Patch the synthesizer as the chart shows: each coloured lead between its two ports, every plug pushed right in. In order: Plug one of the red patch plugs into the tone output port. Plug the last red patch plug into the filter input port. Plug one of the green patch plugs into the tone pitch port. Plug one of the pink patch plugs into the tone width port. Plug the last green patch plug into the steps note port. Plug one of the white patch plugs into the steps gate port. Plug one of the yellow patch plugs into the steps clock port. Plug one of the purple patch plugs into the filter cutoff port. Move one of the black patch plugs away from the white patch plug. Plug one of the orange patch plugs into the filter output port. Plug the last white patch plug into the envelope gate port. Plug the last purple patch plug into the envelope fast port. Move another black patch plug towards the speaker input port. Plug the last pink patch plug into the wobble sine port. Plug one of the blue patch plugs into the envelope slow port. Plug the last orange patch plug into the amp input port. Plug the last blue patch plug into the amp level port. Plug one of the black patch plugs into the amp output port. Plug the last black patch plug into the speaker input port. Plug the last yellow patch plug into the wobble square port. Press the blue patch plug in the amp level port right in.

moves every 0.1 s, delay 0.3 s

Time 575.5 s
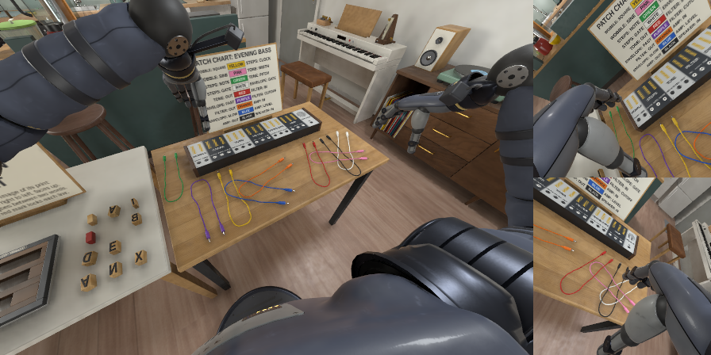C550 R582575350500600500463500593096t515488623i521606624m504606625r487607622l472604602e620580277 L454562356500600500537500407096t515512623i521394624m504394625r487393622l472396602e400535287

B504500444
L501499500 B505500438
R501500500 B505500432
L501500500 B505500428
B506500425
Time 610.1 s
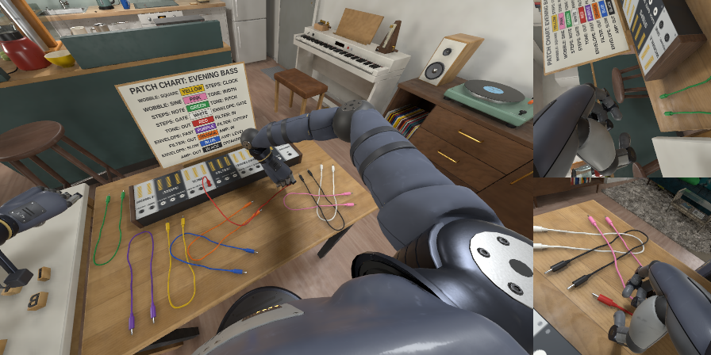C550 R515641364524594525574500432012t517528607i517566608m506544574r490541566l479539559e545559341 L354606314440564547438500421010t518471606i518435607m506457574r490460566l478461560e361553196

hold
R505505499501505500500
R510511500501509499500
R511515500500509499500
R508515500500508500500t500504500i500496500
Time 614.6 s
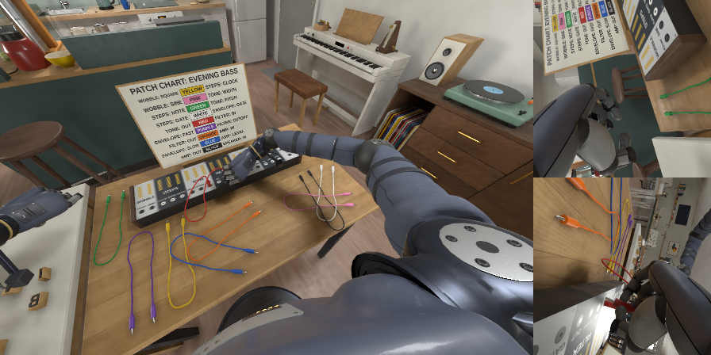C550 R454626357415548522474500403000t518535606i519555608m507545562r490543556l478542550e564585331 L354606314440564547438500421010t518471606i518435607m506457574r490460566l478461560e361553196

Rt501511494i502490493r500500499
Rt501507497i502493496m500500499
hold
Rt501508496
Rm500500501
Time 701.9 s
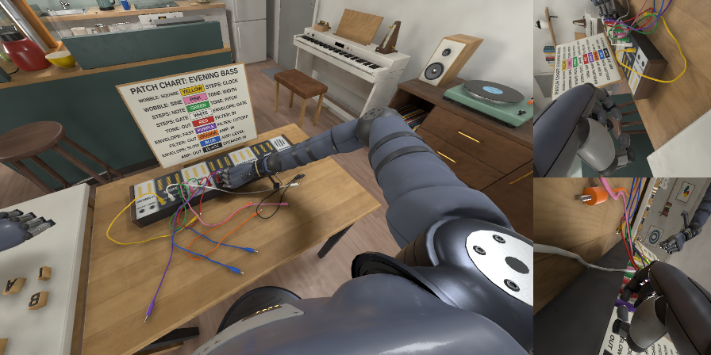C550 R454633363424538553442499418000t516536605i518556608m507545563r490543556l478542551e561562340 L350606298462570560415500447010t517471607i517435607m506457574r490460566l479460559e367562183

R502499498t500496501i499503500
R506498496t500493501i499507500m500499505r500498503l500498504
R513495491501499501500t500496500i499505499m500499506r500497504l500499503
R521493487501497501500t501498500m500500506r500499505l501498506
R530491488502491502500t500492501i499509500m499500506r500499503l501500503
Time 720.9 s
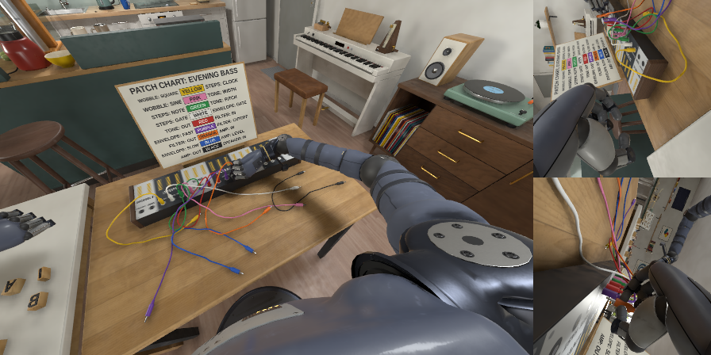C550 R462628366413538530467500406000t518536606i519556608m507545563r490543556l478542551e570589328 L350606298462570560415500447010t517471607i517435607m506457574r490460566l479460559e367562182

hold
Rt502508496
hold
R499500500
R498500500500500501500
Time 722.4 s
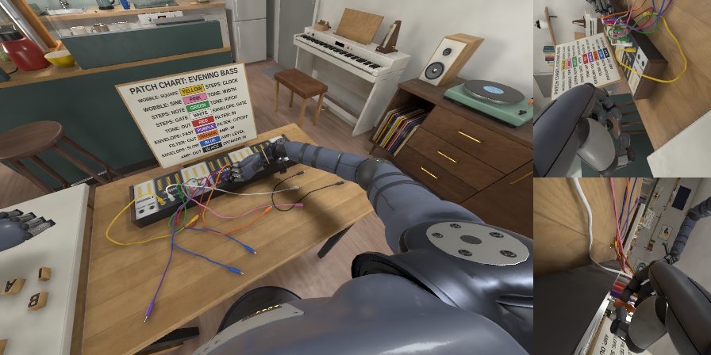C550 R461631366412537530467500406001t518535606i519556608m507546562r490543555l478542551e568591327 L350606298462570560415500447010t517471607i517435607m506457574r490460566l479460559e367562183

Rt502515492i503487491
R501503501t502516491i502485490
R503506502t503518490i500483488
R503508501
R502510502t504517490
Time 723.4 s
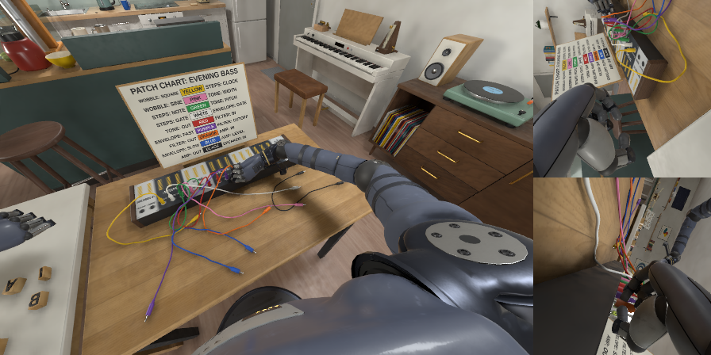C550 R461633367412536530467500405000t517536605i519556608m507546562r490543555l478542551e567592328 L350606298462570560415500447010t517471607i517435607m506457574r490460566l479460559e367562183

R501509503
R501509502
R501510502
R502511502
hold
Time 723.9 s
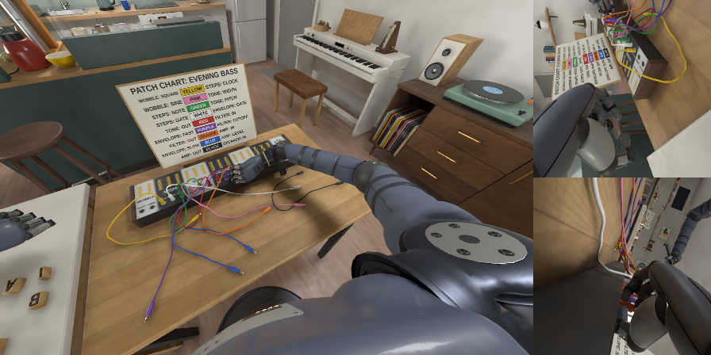C550 R461634367412537530467500406000t517537605i518557608m507546562r490543555l478542551e566592328 L350606298462570560415500447010t517471607i517435607m506457574r490460566l479460559e366562183

hold
R501505501t502509496i502490495e501497501
R499501499t501500500i500499500
R499500499t500498500i500501500
Rt500497501i500503500
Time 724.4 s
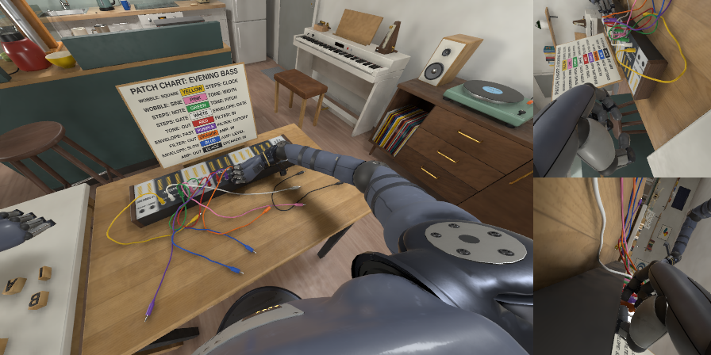C550 R461634367412537530467500406000t517536605i518557608m507546562r490543555l478542551e567592328 L350606298462570560415500447010t517471607i517435607m506457574r490460566l479460559e367562183

R501499499t500497501i500504500
R506498498t500494501i499508499m500499503r500499502l500499501
R514495496500500500500t500493501i499506499m500498507r500498506l501497503
R521493493499499498500t500497500i499503500m500498507r500499504l501498505
R526492492498497493500t501500499m500499507r500498504
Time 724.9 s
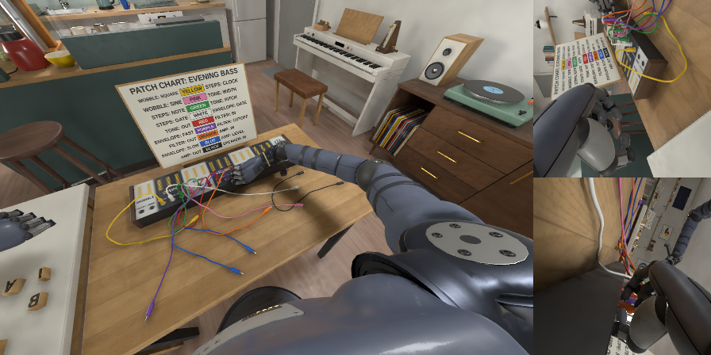C550 R463634365412537530467500406007t517531607i518562608m507545563r490543556l478541551e569591327 L350606298462570560415500447010t517471607i517435607m506457574r490460566l479460559e367562182

R528491493496495488500t501502499m500500505r500499505l500500502
R527492495495493481500t501501500m500500504l500500502
R525494497494491476500r500501503
R526496499494490474500r500500502l500500502
R528498499494490473500
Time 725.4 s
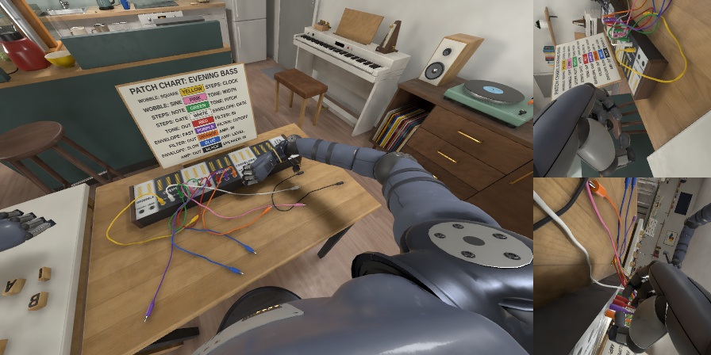C550 R476630361419554522474500404011t517529606i517565608m507543573r490540564l478539556e578581328 L350606298462570560415500447010t517471607i517435607m506457574r490460566l479460559e366562183

R530500500496490472500l500500502
R531502500497490472500
R530503500498491473500
R530505501499491473500
R529507501500490472500
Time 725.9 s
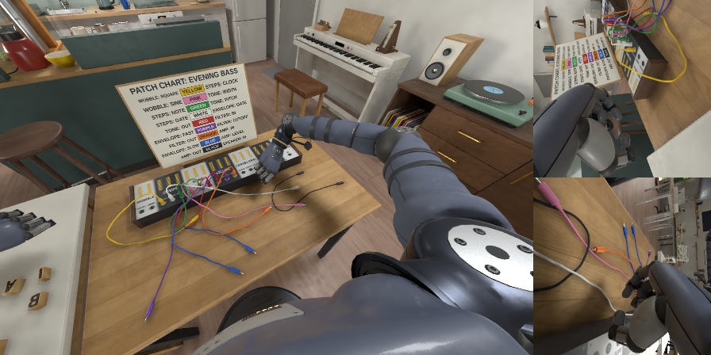C550 R494631360453588504492500400010t518529607i517565608m507543574r490540566l478539559e572569335 L350606298462570560415500447010t517471607i517435607m506457574r490460566l479460559e367562183

R527508501501490472500
R525510500502490472500
R522512500503490472500
R518514500503491474500
R515515500504492476500
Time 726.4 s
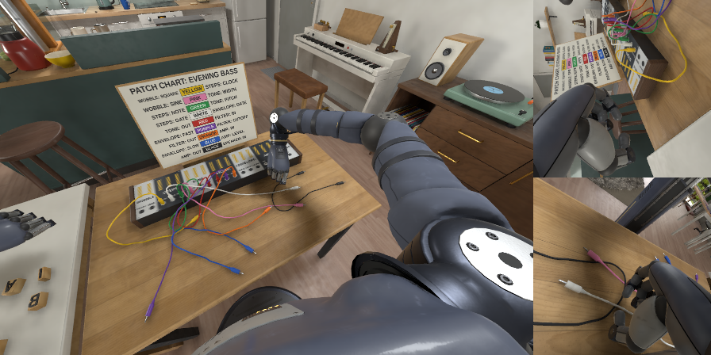C550 R511635360503600501510500400010t518529607i517565608m507543574r490540566l478539559e562564339 L350606298462570560415500447010t517471607i517435607m506457574r490460566l479460559e367562182

R511515500504494482500
R506513500502496490500
R503507500501498495500
hold
hold
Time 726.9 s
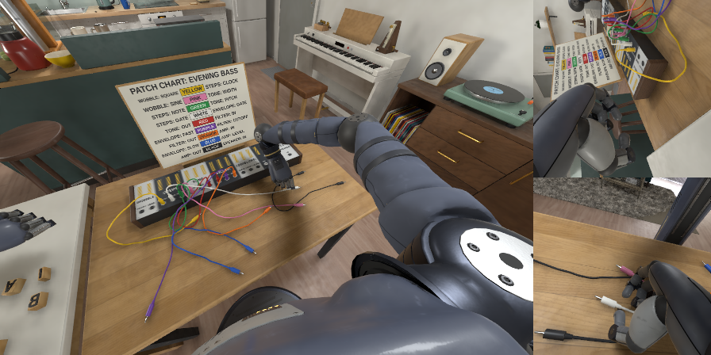C550 R520643361538592508523500403010t518529607i517565608m507543574r490540566l478539559e550567340 L350606298462570560415500447010t517471607i517435607m506457574r490460566l479460559e367562182

hold
R503503498
R506507496500501501500
R509510494500503500500
R509512494500503500500
R506513496
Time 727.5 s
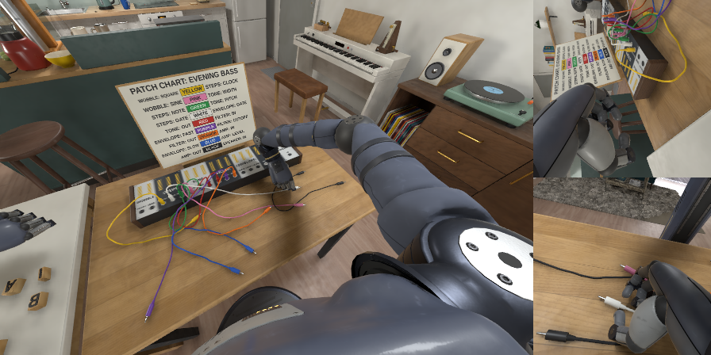C550 R522644360539591509523500403010t518529607i517565608m507543574r490540566l478539559e551567340 L350606298462570560415500447010t517471607i517435607m506457574r490460566l479460559e367562182

R503512498500501500500t500504500i501495500
R501510499t500505500
R500507500i501495500
R500503500i501495500
Ri500495500
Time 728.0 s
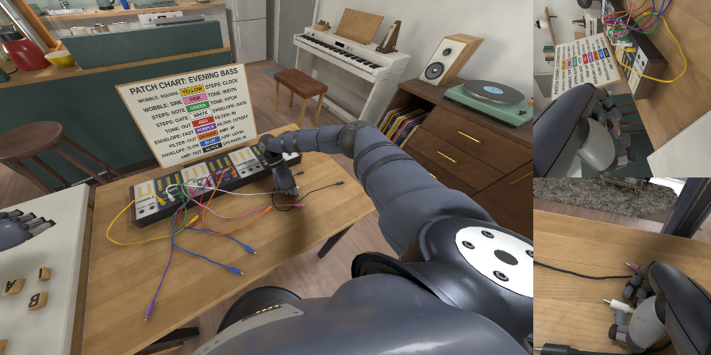C550 R525651358540591508519500402006t518532607i518562608m507543574r490540566l478539559e552571339 L350606298462570560415500447010t517471607i517435607m506457574r490460566l479460559e367562182

R501503500t499502500i500495500
Rt499501498i500497498
Rt501509495i502492495m500500498r500501498l501500498
Rt501515491i503486491m500500497r500500497
R500499500t502516491i503486491m500500497r500500497l501501497
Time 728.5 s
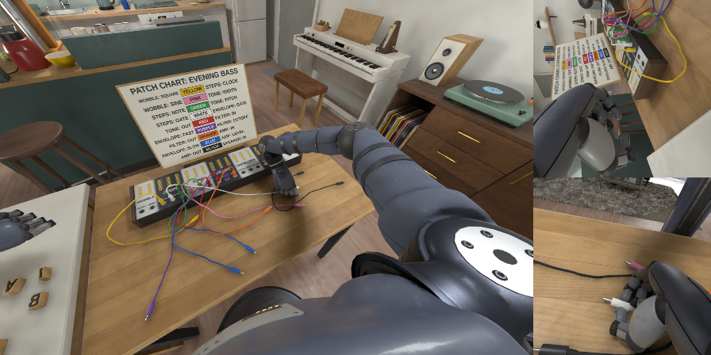C550 R525651358540591508519500402002t518533606i519557608m507543574r490540566l478539559e552571339 L350606298462570560415500447010t517471607i517435607m506457574r490460566l479460559e367562183

R500494500t502517491i503484491m500500497r500500497
R500486500t501515492i503486492m500500497r500500497l501500498
R500480500t500511495i502490495m500500497r500500497l500500498e505486503
R501480500t500507497i501493497m500500497r500500497l500500498
R500484500m500500497l500500498
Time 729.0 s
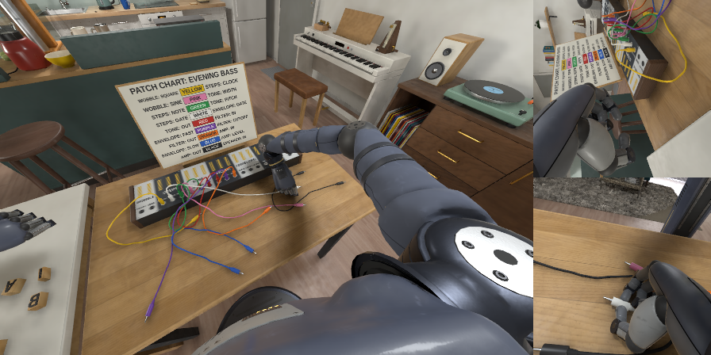C550 R524648358540591508520500402000t518535605i519556607m507543569r490540562l479540556e553569339 L350606298462570560415500447010t517471607i517435607m506457574r490460566l479460559e367562182

R500492500m500500497r500501497l500501498
Rm500500497l500501498
R500500500
Rm500501498r499501499l500501499
R500499500500500501500
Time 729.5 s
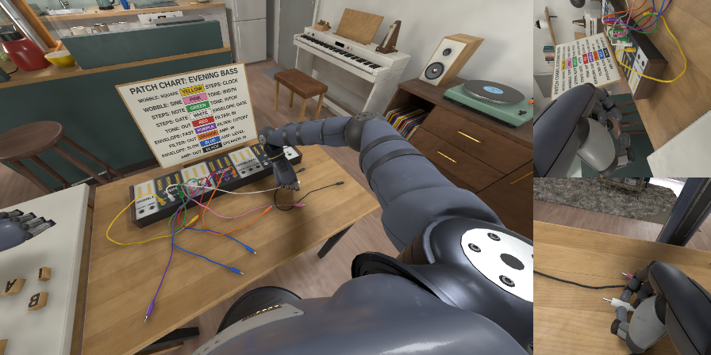C550 R525642358540591508519500402000t518535606i519556608m507543564r491541557l479541552e555565340 L350606298462570560415500447010t517471607i517435607m506457574r490460566l479460559e367562182

R499494500499502504500
R498488501498505509500m500501500r500501499
R495481501498508516500
R491477502498511521500
R486477503498512524500t501508496i502492495
R482479503499512526500t501510495i502490494r500501500
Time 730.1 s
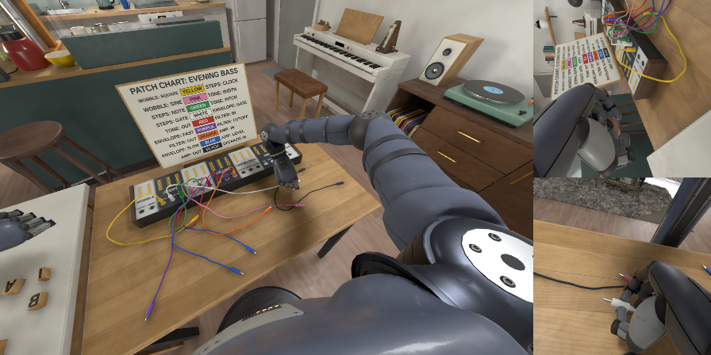C550 R523638358531595504514500401001t518535606i519556608m507545563r490542556l478542551e561562339 L350606298462570560415500447010t517471607i517435607m506457574r490460566l479460559e367562182

R479482504501513526500t501512494i502489493
R476485504502513525500t502514493i503487492
R472487504503512526500t502516491i502485490
R470490505504512526500t503517489i501484489
R469493506505513525500
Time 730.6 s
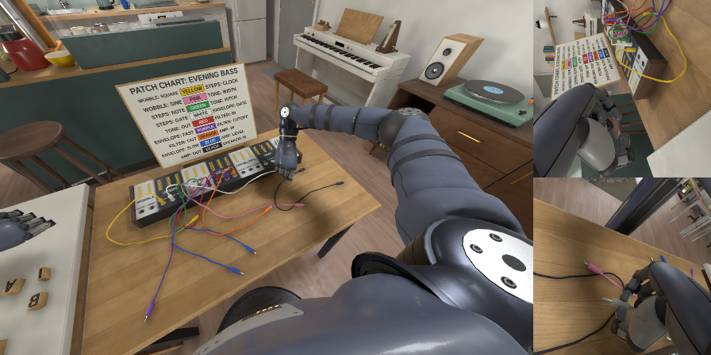C550 R512627360485599502491501400001t518535606i522556608m507545563r490543556l478542551e576561335 L350606298462570560415500447010t517471607i517435607m506457574r490460566l479460559e367562182

R468496506507513525500t502517490
R467499506509513525500
R467501505509513525500
R468504505510512524500
R469507506512512523500
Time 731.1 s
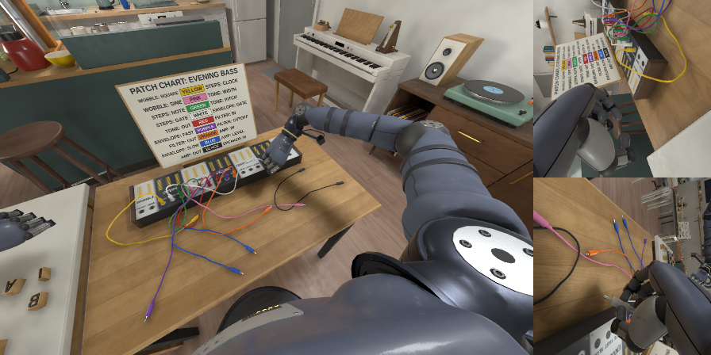C550 R493621364444580521467501406000t518535606i519556607m507545563r490543556l478542551e585568329 L350606298462570560415500447010t517471607i517435607m506457574r490460566l479460559e367562182

R470511507512511521500
R472514506510510517500
R478514506507507511500
R484511504504503506500
R491507502t502515492i503486491
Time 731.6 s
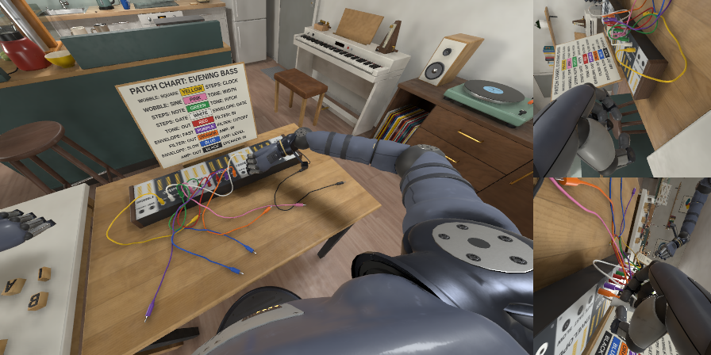C550 R475623369425546548446500416000t518536606i519555607m507545563r490543556l478542551e585582323 L350606298462570560415500447010t517471607i517435607m506457574r490460566l479460559e367562183

Rt501510495i502490494m500500499r500500499l500500499
Rt501507497i502493496
hold
Ri501493496
Rm500500501
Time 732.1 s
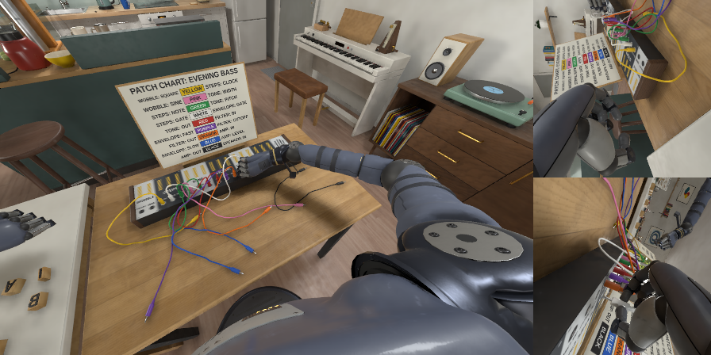C550 R470627371424537554443500418000t518535606i519556608m507545562r490543556l478542551e582587323 L350606298462570560415500447010t517471607i517435607m506457574r490460566l479460559e367562182

hold
hold
R499500500500501500500
R498500500
R498501500
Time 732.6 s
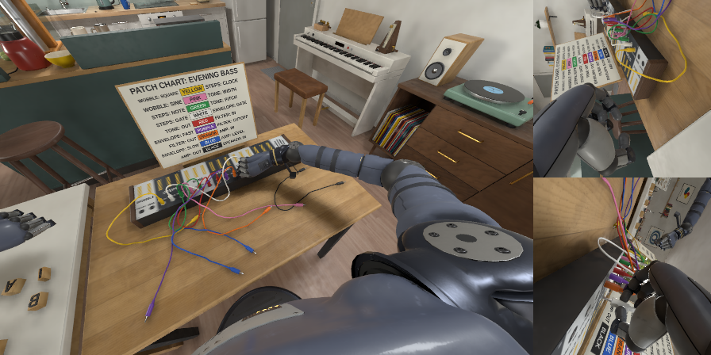C550 R470627371424537553443500418000t518535606i519556608m507545563r490543555l478542550e582587323 L350606298462570560415500447010t517471607i517435607m506457574r490460566l479460559e367562182

R498503500
R499504500
R500504500499500500500
R500504500
R500504500
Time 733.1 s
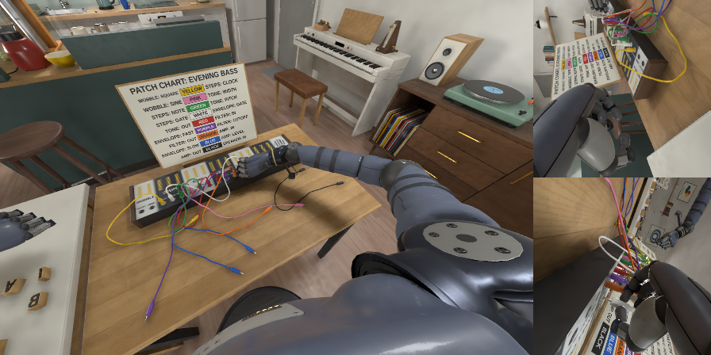C550 R469628371424537554442500419000t518535606i519556608m507545563r490543555l478542550e581588323 L350606298462570560415500447010t517471607i517435607m506457574r490460566l479460559e367562182

R500503500
hold
hold
R501503500
R502505500t502509495i502491495
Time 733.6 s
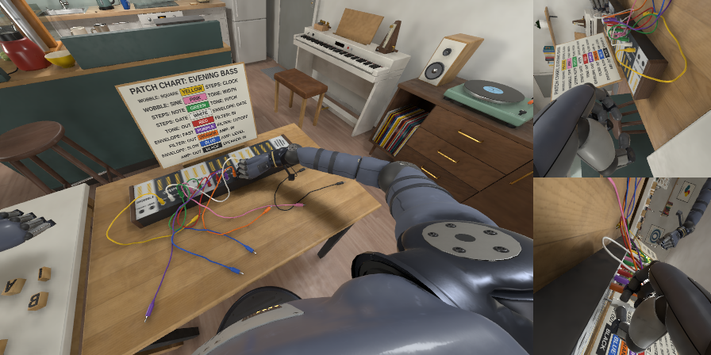C550 R469630371425538554442500419001t518535606i519556608m507545563r490543555l478542550e581589323 L350606298462570560415500447010t517471607i517435607m506457574r490460566l479460559e367562183

R502508500t502511494i502489494
R502510501t502513493i503488492
R503510502t502515492i502486491
R504511502500500499500t503516491i503485490
R503510503t504517490i504484489
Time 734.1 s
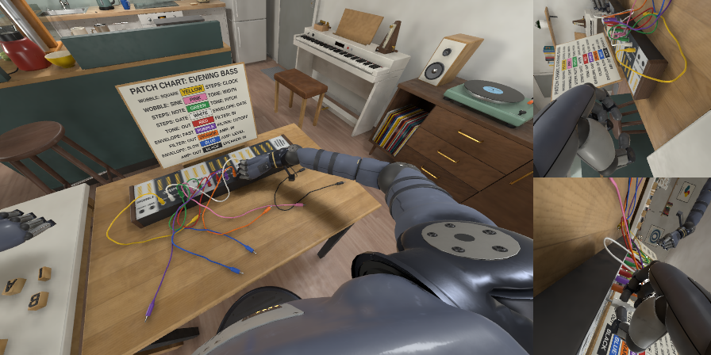C550 R469631371424537554442500419000t518535606i520556608m507545563r490543555l478542550e581590322 L350606298462570560415500447010t517471607i517435607m506457574r490460566l479460559e367562183

R503510504
R502511504t504516491
R502512503
R501511501
R502509501
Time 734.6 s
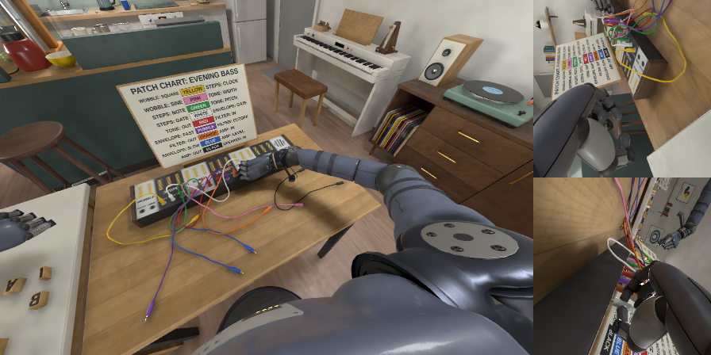C550 R470632372424537554442500418000t517536605i519556608m507545563r490543555l478542550e580591323 L350606298462570560415500447010t517471607i517435607m506457574r490460566l479460559e367562183

R502510501
R503510501
hold
R503510502
hold
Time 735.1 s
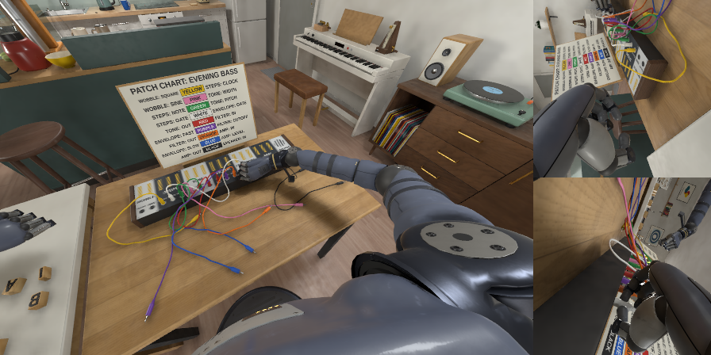C550 R469633372424537554442500419000t517536605i519556608m507545563r490543555l478542550e580591322 L350606298462570560415500447010t517471607i517435607m506457574r490460566l479460559e367562183

hold
R501505500t502508496i502491495
R500501499t500501500i500499500
R500500499t500499500i500501500
Rt500497501i500503500
R502500498t500496501i500504500
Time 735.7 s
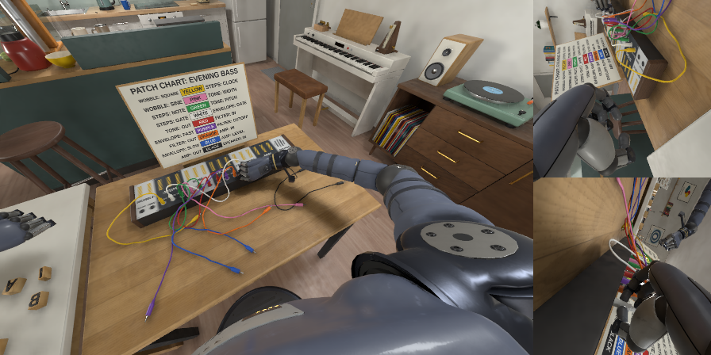C550 R470633371425538554442500419000t517535605i519556608m507545563r490543555l478542550e580590322 L350606298462570560415500447010t517471607i517435607m506457574r490460566l479460559e367562183

R505498496t500493501i499508499m500499503r500499502l500499501
R512496492i499506500m500499507r500498506l501498505
R517494486498502501500t501498500m500498507r500499504l500499504
R516493480493506503500m499499507r500497504l501498504
R510492475488509505500r500499505l501499504
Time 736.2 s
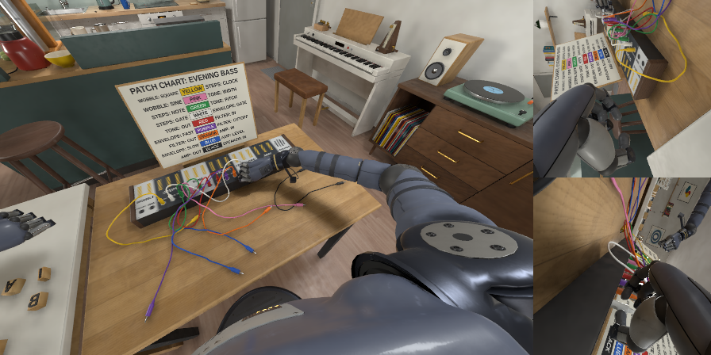C550 R472632368425538554442500419011t516528607i518564607m507544566r490542558l478541552e584589320 L350606298462570560415500447010t517471607i517435607m506457574r490460566l479460559e367562182

R499493471482511506500m500501503l501499504
R490494466477513506500r500501503
R483497460475512506500r500500502
R478498456475510505500m500500501l500500501
R475499454475507504500
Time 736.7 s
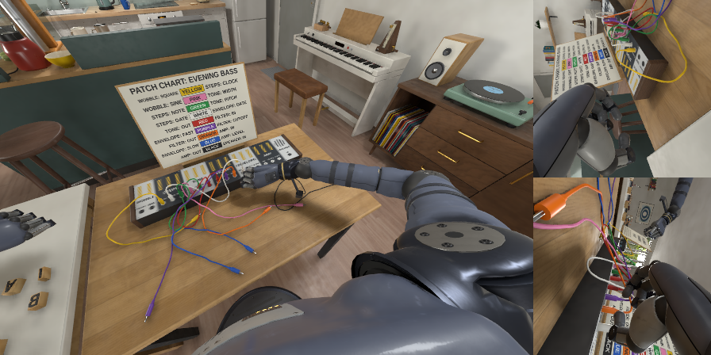C550 R475629354431547555429474434011t517528607i518565608m506544573r490540565l479539559e594588314 L350606298462570560415500447010t517471607i517435607m506457574r490460566l479460559e367562182

R474500454475506503500
R472501453475504501500
R472501454476503499500
R472502454477502498500
R471503454478501497500
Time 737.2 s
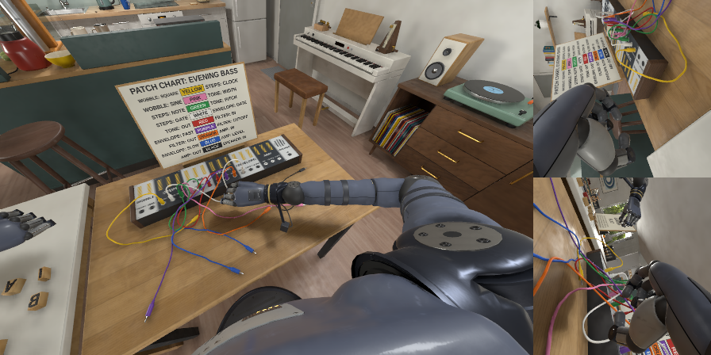C550 R461629328435566537424445465011t517528607i518565608m506544574r490540566l479539559e588593315 L350606298462570560415500447010t517471607i517435607m506457574r490460566l479460559e367562183

R471503454479500495500
R471503455480499493500
R470504455481498492500
R470505455482498490500
R470506456482498488500
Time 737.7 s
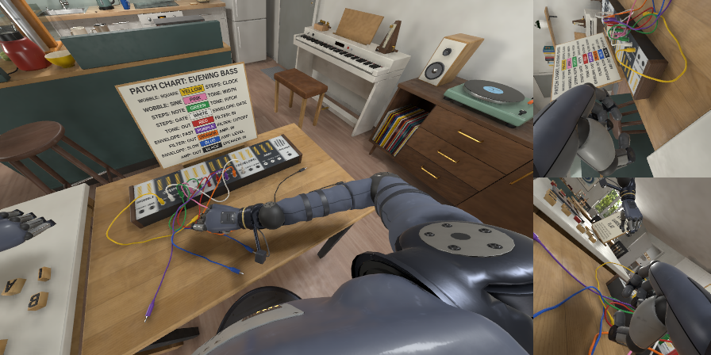C550 R445631302441580507419442491011t517528607i518565608m506544574r490540566l479539559e570598322 L350606298462570560415500447010t517471607i517435607m506457574r490460566l479460559e367562183

R470507456483498486500
R470508457484499482500
R471510458485499479500
R474512463487499478500
R477513469489500478500
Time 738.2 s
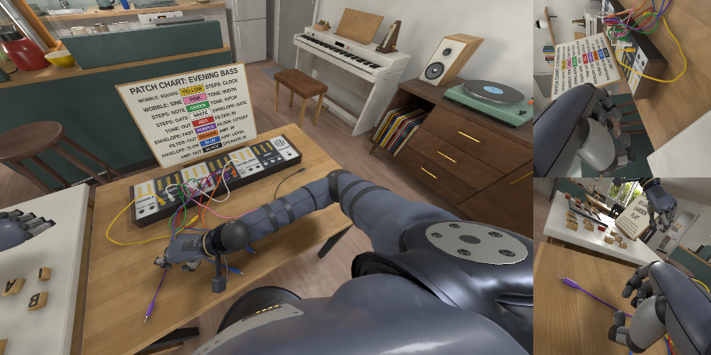C550 R429636276463590477407464506011t517528607i518565608m506544574r490540566l479539559e540599326 L350606298462570560415500447010t517471607i517435607m506457574r490460566l479460559e367562182

R484512477492501483500
R491509486496501489500
R497505494498501495500
hold
R500500500500500500500
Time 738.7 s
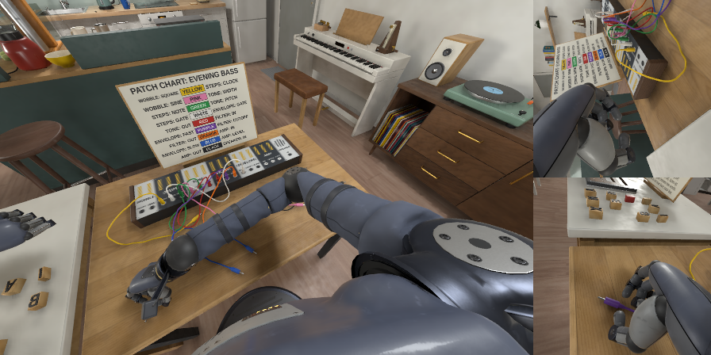C550 R420643260495592460400499510011t517528607i518565608m506544574r490540566l479539559e514594322 L351606298462570560415500447010t517471607i517435607m506457574r490460566l479460559e367562183

hold
hold
R496505499500499500500e499507494
R492511498e498515488
R491515497500499500500e499519484
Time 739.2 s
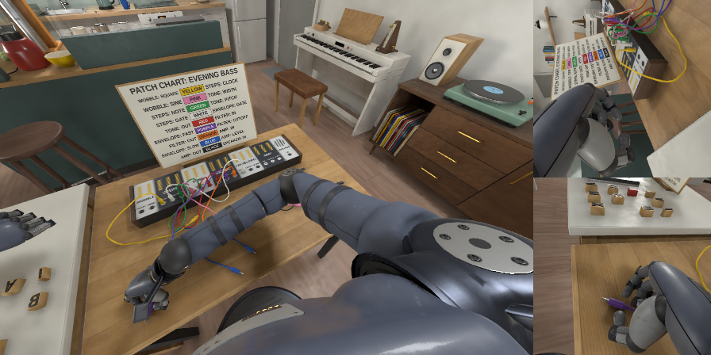C550 R419643260496591459400500510011t517528607i518565608m506544574r490540566l479539559e513594321 L350606298462570560415500447010t517471607i517435607m506457574r490460566l479460559e367562183

R493516497t500504500i500496500e500519484
R497514498501499500500t500505500i500495500e503515487
R500510500i501495500e504512491
R500505500t500503500i501495500
Ri501495500
